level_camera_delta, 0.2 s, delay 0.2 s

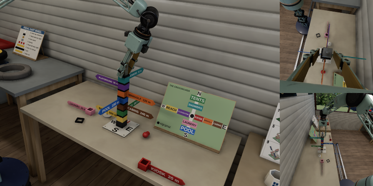R -49 462 1204, -32 92 21, 54 0 84, 66. Camera 839, 4 44 90, 100 -8 0

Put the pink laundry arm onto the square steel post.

R461491527501510499500
